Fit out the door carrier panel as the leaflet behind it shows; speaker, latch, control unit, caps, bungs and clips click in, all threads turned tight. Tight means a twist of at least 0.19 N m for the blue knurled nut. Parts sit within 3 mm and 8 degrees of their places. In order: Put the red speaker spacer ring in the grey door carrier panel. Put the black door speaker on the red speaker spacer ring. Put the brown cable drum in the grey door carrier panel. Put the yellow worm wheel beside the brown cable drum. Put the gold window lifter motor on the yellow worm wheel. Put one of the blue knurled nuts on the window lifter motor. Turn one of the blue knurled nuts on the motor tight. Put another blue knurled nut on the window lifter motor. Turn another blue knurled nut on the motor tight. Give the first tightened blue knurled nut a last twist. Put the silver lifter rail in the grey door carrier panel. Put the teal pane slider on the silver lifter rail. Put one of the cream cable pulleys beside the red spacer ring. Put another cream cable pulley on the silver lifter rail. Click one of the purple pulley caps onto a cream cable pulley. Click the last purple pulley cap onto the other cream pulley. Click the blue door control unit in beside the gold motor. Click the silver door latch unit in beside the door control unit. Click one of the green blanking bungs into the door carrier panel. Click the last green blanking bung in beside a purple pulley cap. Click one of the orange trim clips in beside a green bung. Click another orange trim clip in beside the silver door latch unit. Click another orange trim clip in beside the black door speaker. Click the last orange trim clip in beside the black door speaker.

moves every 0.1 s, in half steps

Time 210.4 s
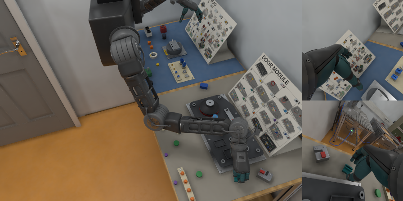C550 R576760361500600501503501400045t515517624i524577625m506576625r490540566e488724412 L541710579500600499400500508096t515512623i521394624m504394625r487393622e455713623

hold
R500506496
R500500500500500500500
hold
R500502500
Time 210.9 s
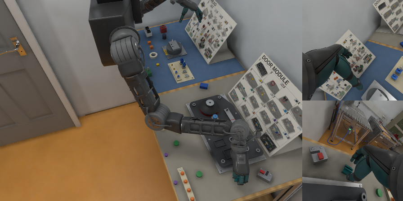C550 R576762359500600500498500400045t515517624i524577625m506576625r490540566e489724412 L541710579500600499400500508096t515512623i521394624m504394625r487393622e455713623

R500514500
R500528500t500505500i500496500m500496500
R500536500
R502534500t500505500m500496500
